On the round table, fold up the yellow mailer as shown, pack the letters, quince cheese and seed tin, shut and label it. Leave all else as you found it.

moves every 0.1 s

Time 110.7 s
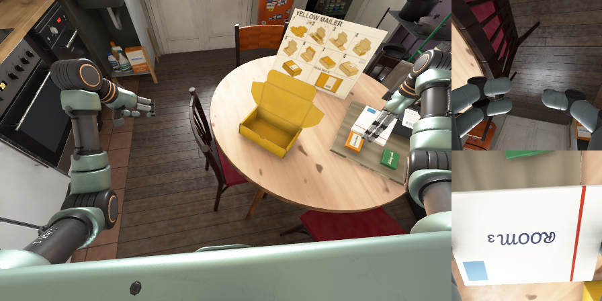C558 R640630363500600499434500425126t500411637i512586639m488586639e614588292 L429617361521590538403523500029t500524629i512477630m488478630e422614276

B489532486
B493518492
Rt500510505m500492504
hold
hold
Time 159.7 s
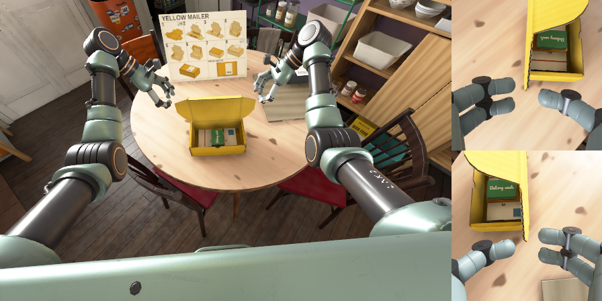C558 R529614381443582494491501600023t500480629i512519631m488519631e564592309 L451614374557582505508500400022t500520629i512481631m488481630e428593297

R493510498501501500500 L508510500500500500500
R485520497 L515521501
R482525497 L518525500
R484521498 L515522499
R490513498 L510513499
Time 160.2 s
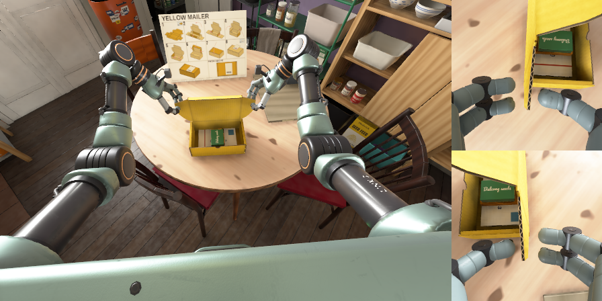C558 R523623380443582495492500600023t500480629i512519631m488519631e560597306 L458623375557582504508500400022t500520629i512481631m488481630e433596296

hold
hold
hold
Rt500505500i500495500m500495500 Lt500495500i500505500m500505500
hold
Ri500495500m500495500 Li500505500m500505500
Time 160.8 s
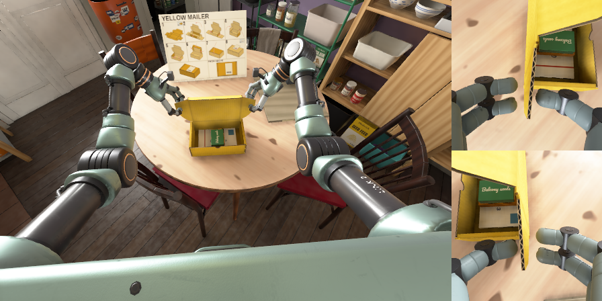C558 R522624380443582496492500600018t500482629i512517631m488517631e559597306 L458624375557582505508500400018t500518629i512483631m488483630e433596295

Rt500503500i500495500m500495500 Lt500497500i500505500m500505500
Rt500503500i500495500m500495500 Li500505500m500505500
Rt500503500i500495500m500495500 Lt500497500i500505500m500505500
Rt500503500i500495500m500495500 Lt500497500i500505500m500505500
Rt500504500i500495500m500495500 Lt500496500i500505500m500505500
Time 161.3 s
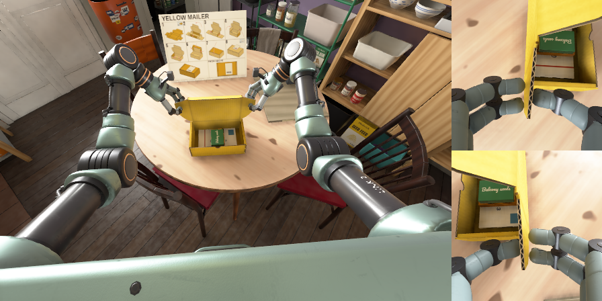C558 R522624380443582496492500600005t500487629i512509631m488509631e559597306 L458624375557582505508500400005t500513630i512491631m488491631e433596295

Rt500504500i500495500m500495500 Lt500496500i500505500m500505500
Rt500499500i500499500m500499500 Lt500496500
Rt500502498i500498498m500497498 Lt500498498i500502498m500502498
Rt500507495i500495496m500494496 Lt500494495i500505496m500505496
Rt500510493i500493495m500492494 Lt500491492i500508494m500507494
